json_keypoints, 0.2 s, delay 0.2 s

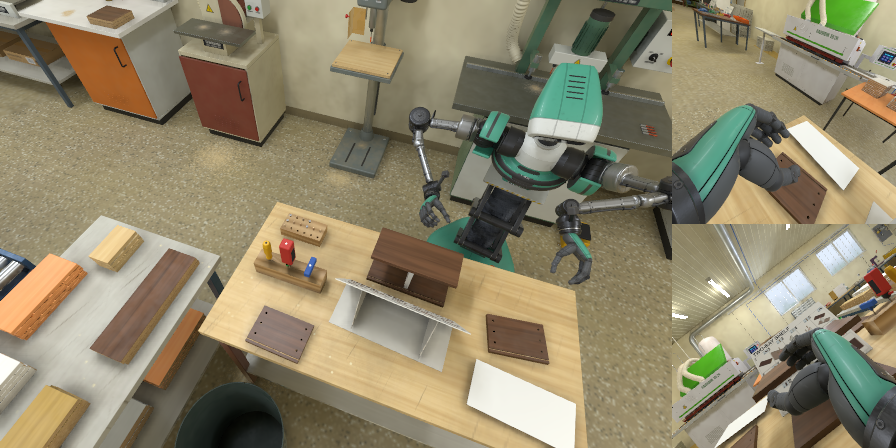R 557 -215 201, 59 81 0, 75 -55 36, 46, tips 15 16 124, 21 77 125, 4 77 125, -12 78 122, -28 80 109. L 622 194 276, 80 -14 -58, -24 -97 -9, 42, tips 15 -18 124, 21 -75 126, 3 -75 125, -13 -76 122, -28 -78 109. Base. Camera 1454 -170 1209, -53 -30 -80, -52 85 3
{"right": {"points": [485.8, -312.1, 200.3, 532.0, -197.2, 188.9, 581.4, -233.4, 212.5], "thumb": [14.9, 16.4, 124.4], "index": [20.8, 76.9, 125.2], "middle": [3.9, 77.2, 125.3], "ring": [-12.2, 78.1, 121.6], "little": [-27.5, 79.8, 109.0]}, "left": {"points": [526.2, 211.9, 346.4, 614.6, 164.5, 273.7, 629.5, 224.5, 279.2], "thumb": [15.2, -18.0, 124.1], "index": [21.0, -75.1, 125.5], "middle": [3.5, -74.9, 125.4], "ring": [-12.6, -75.6, 121.8], "little": [-27.8, -78.1, 108.9]}, "base": [0.0, 0.0, 0.000]}

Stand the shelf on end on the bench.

{"right": {"points": [482.6, -296.4, 157.2, 552.7, -193.7, 158.1, 594.6, -243.4, 168.4], "thumb": [14.9, 16.7, 124.6], "index": [20.7, 76.7, 125.6], "middle": [4.0, 77.0, 125.5], "ring": [-12.2, 78.0, 121.5], "little": [-27.4, 80.2, 109.1]}, "left": {"points": [526.4, 212.0, 346.2, 614.8, 164.3, 273.5, 629.8, 224.8, 278.9], "thumb": [15.3, -17.3, 124.3], "index": [20.9, -75.5, 125.5], "middle": [3.9, -75.7, 125.7], "ring": [-12.6, -74.9, 121.5], "little": [-27.9, -77.5, 109.4]}, "base": [0.0, 0.1, 0.000]}
